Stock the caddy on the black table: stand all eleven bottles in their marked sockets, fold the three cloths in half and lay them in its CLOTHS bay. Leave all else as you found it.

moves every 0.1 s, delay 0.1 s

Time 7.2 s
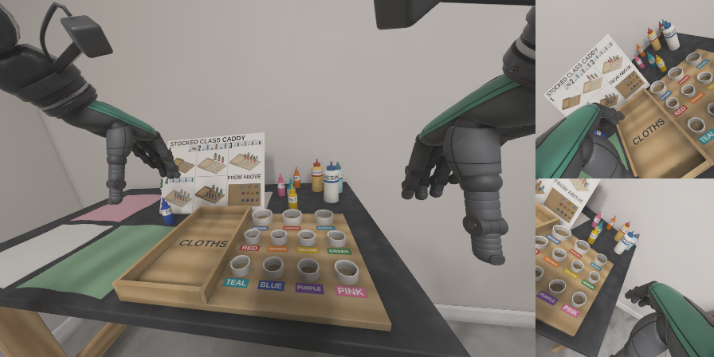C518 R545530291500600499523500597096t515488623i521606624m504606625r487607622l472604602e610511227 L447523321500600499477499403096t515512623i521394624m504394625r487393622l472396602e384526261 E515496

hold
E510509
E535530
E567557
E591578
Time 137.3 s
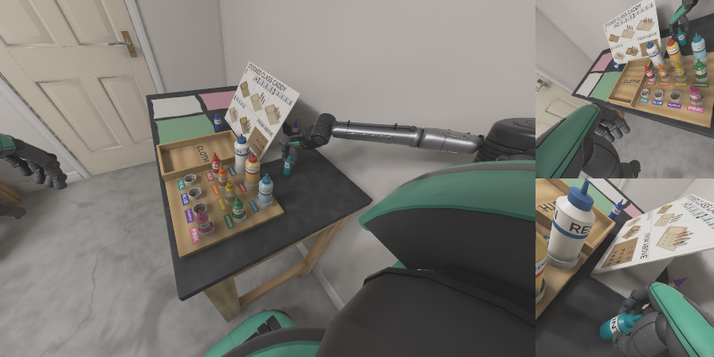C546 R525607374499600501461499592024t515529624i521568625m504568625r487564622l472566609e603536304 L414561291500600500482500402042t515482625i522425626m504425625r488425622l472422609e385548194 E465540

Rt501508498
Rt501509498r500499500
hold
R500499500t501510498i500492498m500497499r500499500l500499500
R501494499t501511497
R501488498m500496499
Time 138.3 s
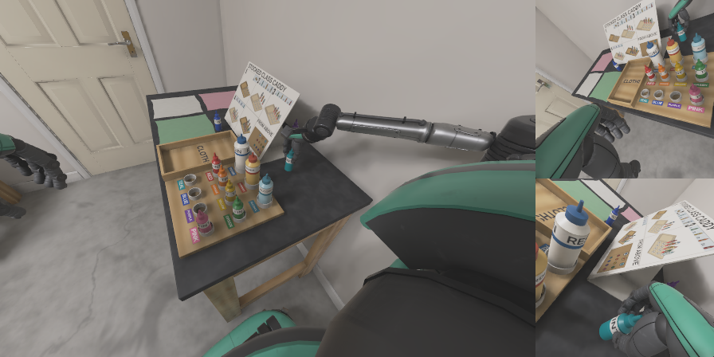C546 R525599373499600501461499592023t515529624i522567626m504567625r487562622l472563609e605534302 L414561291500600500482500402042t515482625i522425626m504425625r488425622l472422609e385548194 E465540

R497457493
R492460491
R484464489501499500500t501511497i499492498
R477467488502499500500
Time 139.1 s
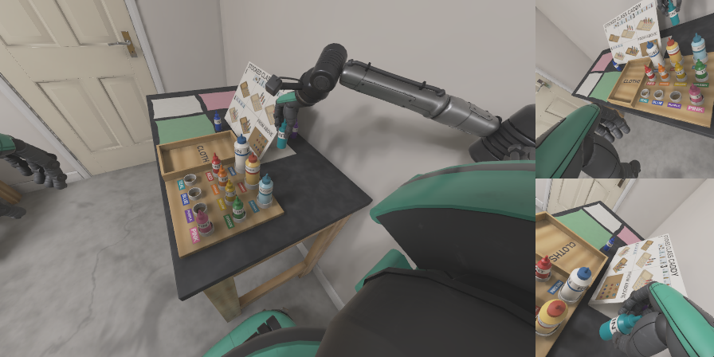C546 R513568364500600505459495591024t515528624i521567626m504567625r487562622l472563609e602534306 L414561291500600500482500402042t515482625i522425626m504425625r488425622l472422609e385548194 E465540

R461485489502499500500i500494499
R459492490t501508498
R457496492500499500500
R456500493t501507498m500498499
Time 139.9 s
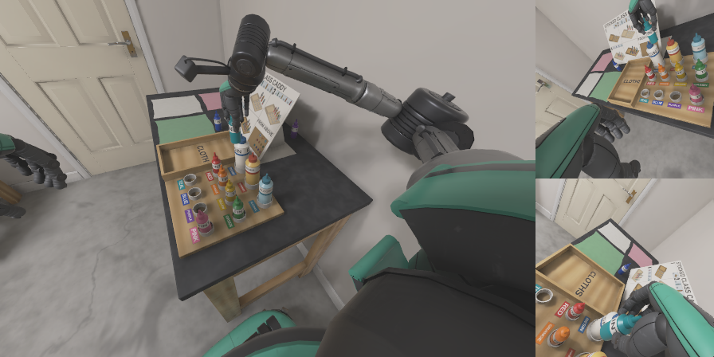C546 R478562356500600507456493590024t515527625i521567626m504567625r487562622l472563609e572537326 L414561291500600500482500402042t515482625i522425626m504425625r488425622l472422609e385548194 E465540

R456507495501499501500t500506499
R457508495t500508498
R457509495t501510498i500494498
R458511495
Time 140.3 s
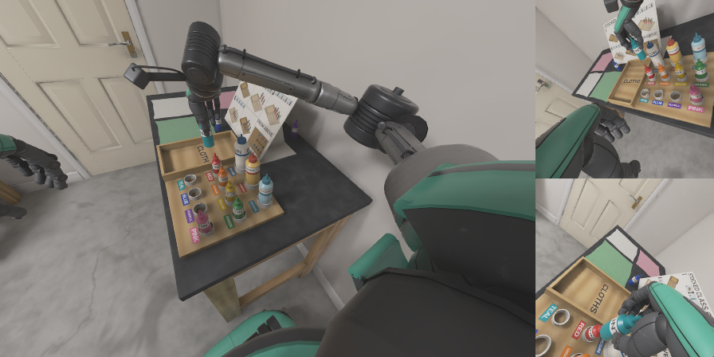C546 R458565354500600508455493589024t515527624i521567626m504567625r487562622l472563609e554538329 L414561291500600500482500402042t515482625i522425626m504425625r488425622l472422609e385548194 E465540

R464515495500499500500t501509498
R472521496m501497499e476505498
R481529498t501510498e486508498
R489534499i499493499e493513498
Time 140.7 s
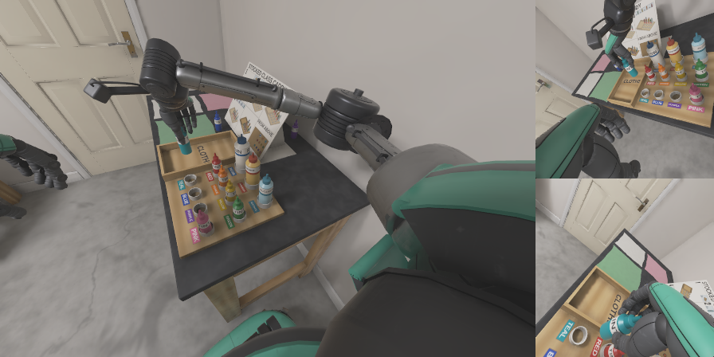C546 R443572352500600507454494589024t515528624i521567625m504567625r487562622l472563609e539540329 L414561291500600500482500402042t515482625i522425626m504425625r488425622l472422609e385548194 E465540

R496536500e499515498
R500535500i499493498e502515498
R501527500t500508498i500494498m500497499e503511499
R501520499t500507498i500495498
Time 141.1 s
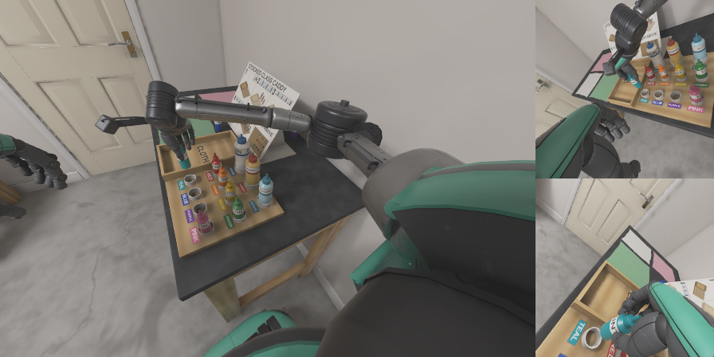C546 R440587351500600507454493589024t515528625i521567626m504567625r487562622l472563609e538546328 L414561291500600500482500402042t515482625i522425626m504425625r488425622l472422609e385548194 E465540

R500515500t500506498i500495499
R500513500501500500500t501508498
R500507499t501511498i499493499
R500502499t501513497i499492498m500496499
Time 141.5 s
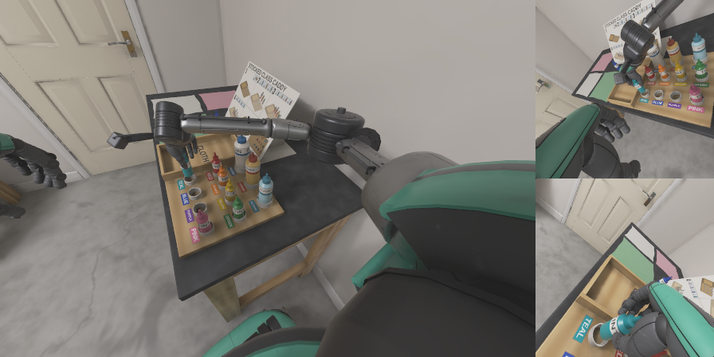C546 R440594351500600508454493589024t515528624i521567626m504567625r487562622l472563609e538549328 L414561290500600500482500402042t515482625i522425626m504425625r488425622l472422609e385548194 E465540

Rt501512497
Rt501510498i500493498m500497499
Rt501508498i500495498
R500502499499500501500t500507499i500495499
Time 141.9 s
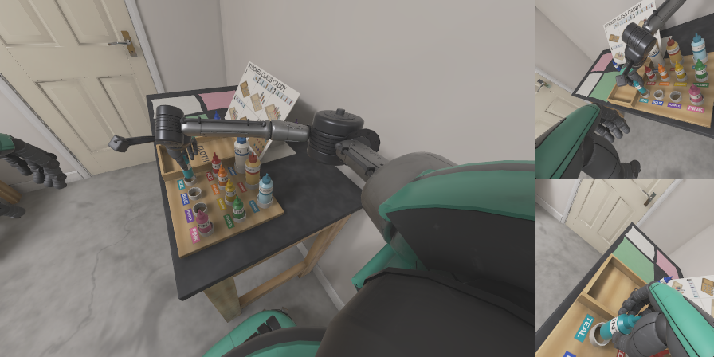C546 R440595351500600508454493589023t515528624i521567626m504567625r487562622l472563609e538549327 L414561291500600500482500402042t515482625i522425626m504425625r488425622l472422609e385548194 E465540

R500505499t500506498m500498499
R500506499t500508498
R500506499t501507498
R500507500t501508498
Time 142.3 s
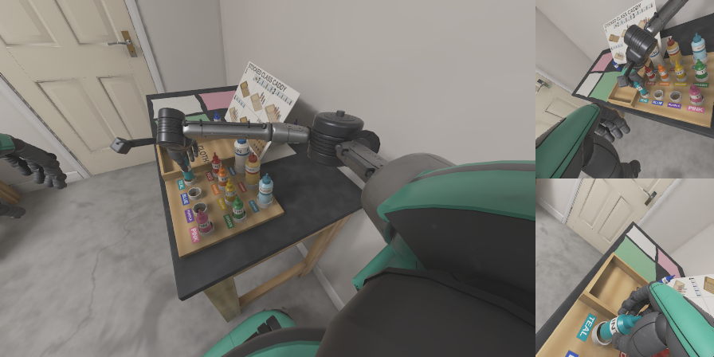C546 R439597351499600507454493589024t515528624i521567626m504567625r487562622l472563609e538550327 L414561291500600500482500402042t515482625i522425626m504425625r488425622l472422609e385548194 E465540

R500508500
R500507500t501509498i499494498m500497499
R501507500
R501506500
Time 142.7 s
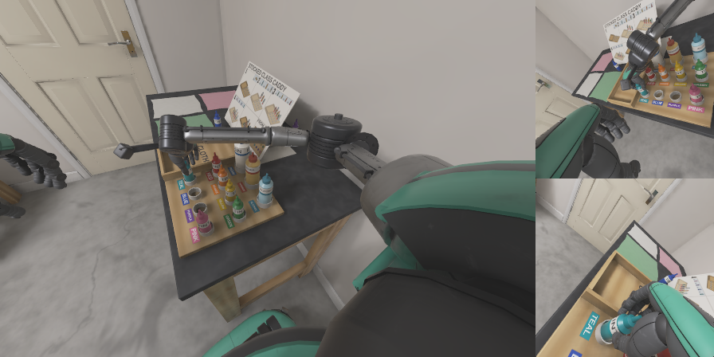C546 R439600351499600507454493589024t515528624i521567626m504567625r487562622l472563609e538551327 L414561291500600500482500402042t515482625i522425626m504425625r488425622l472422609e385548194 E465540

R500505500t501511497i500493498
R500503500t501512497
Rm501496499
Rt501512497i499492498
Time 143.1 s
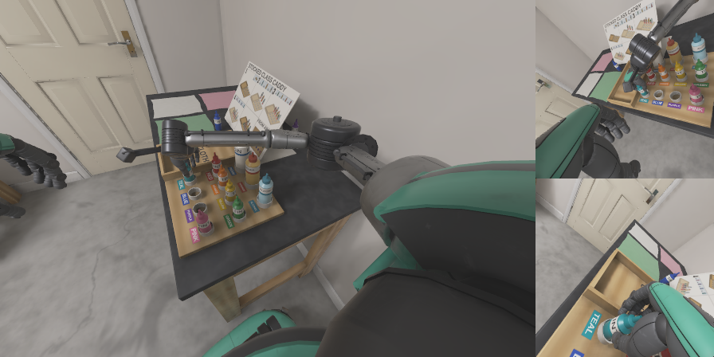C546 R439602351499600507454493589023t515528624i521567625m504567625r487562622l472563609e538552327 L414561291500600500482500402042t515482625i522425626m504425625r488425622l472422609e385548194 E465540

hold
Rt500509498i499494499m500497499
Rt500503500i500498500m500499500
Rt500499500i501500500m500501500r500501500l500501500
Rt500499500i500501500m500501500r500502500l500502500
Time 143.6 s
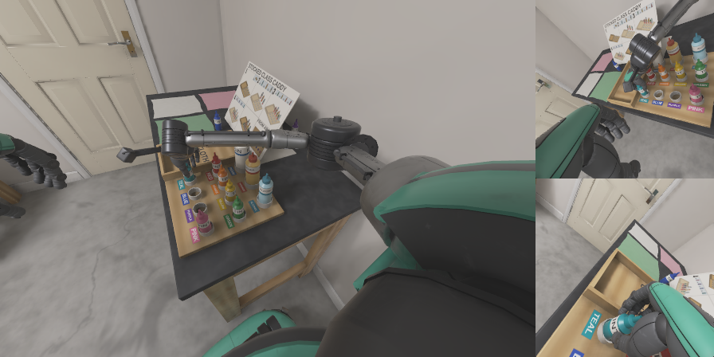C546 R439602351499600507454493589024t515528625i521567626m504567625r487562622l472563609e538552327 L414561291500600500482500402042t515482625i522425626m504425625r488425622l472422609e385548194 E465540

Rt500498500i500502500m500502500r500503500l500503500
Rt500498500i500502500m500502500r500503500l500503500
Rt500494500i500505500m500506500r500507500l500507500
Rt500493500i500505500r500510500l500511500
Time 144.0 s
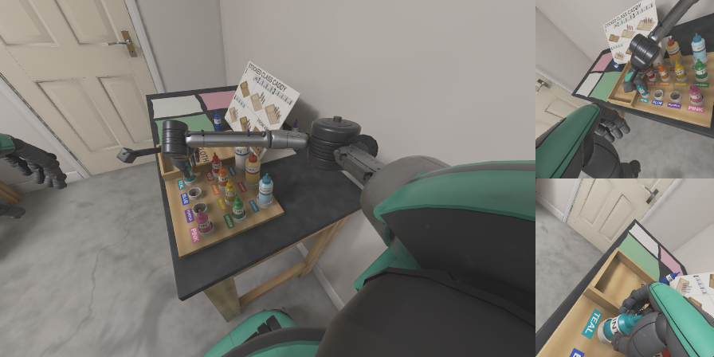C546 R440603351499600507454493589029t515525624i521570626m504570625r487565622l472567609e538553327 L414561291500600500482500402042t515482625i522425626m504425625r488425622l472422609e385548194 E465540

Rr500509500
hold
Rl501501500
hold
hold
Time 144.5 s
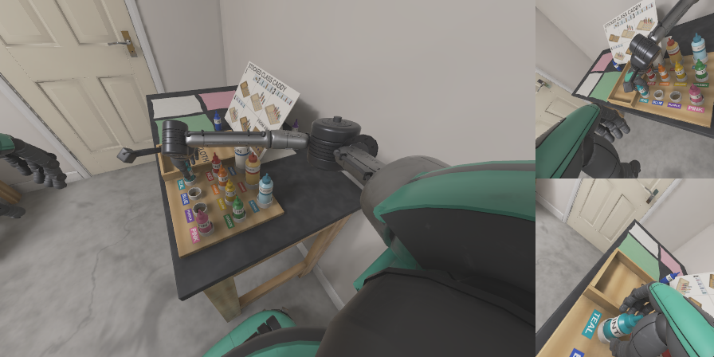C546 R440603351499600507454493589040t515519624i521574626m504574625r487575622l473577609e538553327 L414561291500600500482500402042t515482625i522425626m504425625r488425622l472422609e385548194 E465540

hold
R500492500t500497500i500503500m500503500r500502500l500503500
R500483500
R500474500t500498500r500502500e500487503
R500467499
